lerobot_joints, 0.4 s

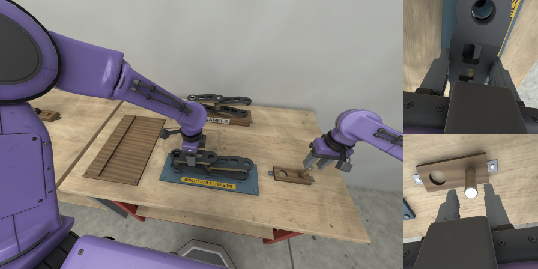R joints 115 68 61 107 -52 -99 64, 481 -335 98, -1 0 -100, 4 -100 0, 38. L joints 149 3 25 114 -11 -47 -36, 437 106 96, 0 0 -100, -100 -3 0, 56. Torso joints 753. Base. Head 11 50. Camera 127 14 603, 63 12 -76, 19 -98 0
{"right_j1.pos": 115.4, "right_j2.pos": 67.9, "right_j3.pos": 60.6, "right_j4.pos": 106.8, "right_j5.pos": -52.3, "right_j6.pos": -99.0, "right_j7.pos": 64.1, "right_grip.pos": 40, "left_j1.pos": 148.9, "left_j2.pos": 2.6, "left_j3.pos": 25.4, "left_j4.pos": 114.0, "left_j5.pos": -11.2, "left_j6.pos": -47.2, "left_j7.pos": -36.5, "left_grip.pos": 59, "t1.pos": 752.8, "forward.pos": 0.0, "left.pos": 0.0, "turn_left.pos": 0.0, "pan.pos": 10.7, "tilt.pos": 49.8}

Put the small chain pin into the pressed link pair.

{"right_j1.pos": 114.1, "right_j2.pos": 68.1, "right_j3.pos": 59.8, "right_j4.pos": 107.0, "right_j5.pos": -54.3, "right_j6.pos": -96.5, "right_j7.pos": 63.2, "right_grip.pos": 40, "left_j1.pos": 147.5, "left_j2.pos": 1.9, "left_j3.pos": 24.9, "left_j4.pos": 114.0, "left_j5.pos": -12.3, "left_j6.pos": -45.1, "left_j7.pos": -36.8, "left_grip.pos": 49, "t1.pos": 753.0, "forward.pos": 0.0, "left.pos": 0.0, "turn_left.pos": 0.0, "pan.pos": 10.7, "tilt.pos": 49.8}
